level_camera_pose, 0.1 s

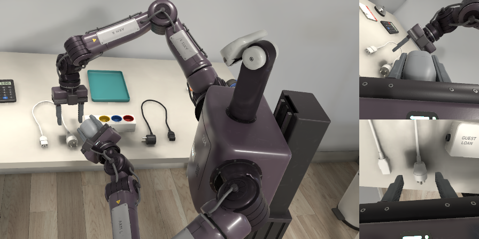R -223 870 1153, 7 98 -16, 90 0 43, 61. L -143 776 1015, -57 0 82, 56 -73 39, 45. Camera 957, 11 57 82, 98 -19 0
R444717538507598484590500543061 L464694504443500582556427539045

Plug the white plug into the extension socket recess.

L464694504442499582553424537035
